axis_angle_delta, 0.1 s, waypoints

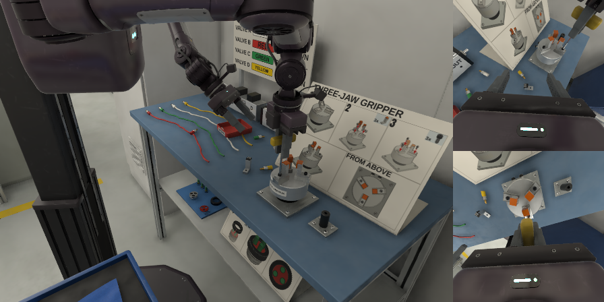R 474 -48 176, 0 -1 -100, 30 -95 1, 17. L 406 137 174, 66 -38 -65, -50 -87 0, 80. Base. Camera 270 -707 581, 8 85 -51, 100 -9 0

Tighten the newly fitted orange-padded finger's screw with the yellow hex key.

right position: 0.0 0.0 -0.2; rotation: 0.01 0.00 -1.00 38.3; gripper: 0.0
left position: 0.0 0.1 -0.1; rotation: 0.66 -0.14 -0.74 0.5
base: 0.0 0.0 0.0
